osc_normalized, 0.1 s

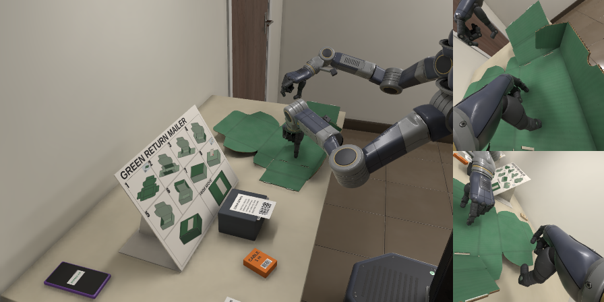R 644 -169 125, 28 29 -92, 48 79 39, 33, tips 15 13 109, 15 80 110, 6 44 74, -10 40 66, -21 39 60. L 536 38 17, 1 -1 -100, -32 95 -1, 49, tips 15 -2 125, 15 -88 126, 6 -44 70, -10 -41 62, -22 -40 56. Base. Camera 202 1237 742, 40 -76 -51, -89 -46 -2

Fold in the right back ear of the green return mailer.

[0.032, 0.001, -0.129, 0.000, 0.000, 0.000, 0.31, 0.000, 0.000, 0.000, 0.000, 0.000, 0.000, 0.000, 0.000, 0.000, 0.000, 0.000, 0.000, 0.000, 0.000, 0.000, 0.001, 0.002, 0.000, 0.000, 0.000, 0.000, -0.08, 0.000, 0.000, 0.000, 0.000, 0.000, 0.000, 0.000, 0.000, 0.000, 0.000, 0.000, 0.000, 0.000, 0.000, 0.000, 0.000, 0.000, 0.000]
